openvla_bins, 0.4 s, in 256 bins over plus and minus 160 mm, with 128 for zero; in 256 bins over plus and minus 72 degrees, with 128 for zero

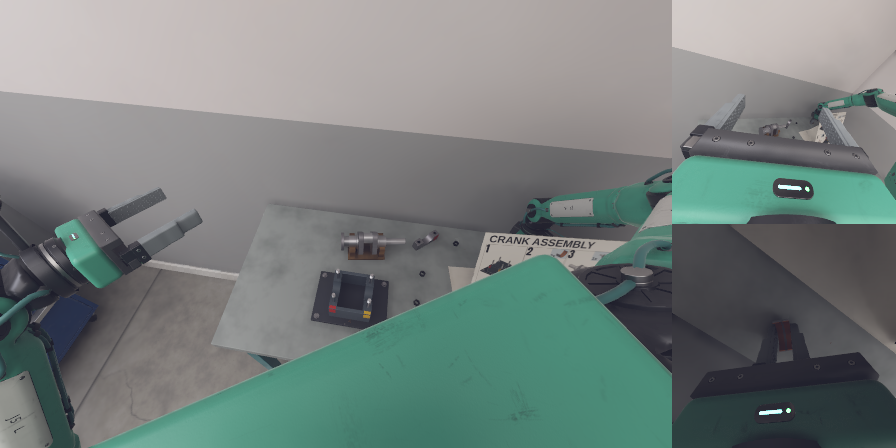R 608 95 932, 8 64 76, -78 52 -36, 20. L -237 -24 396, 64 -55 54, 76 32 -57, 110. Base. Head -22 54. Camera 824, 0 -59 -81

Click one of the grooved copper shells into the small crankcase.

121 108 98 128 123 121 31 128 128 128 128 128 128 255 128 128 128 128 128
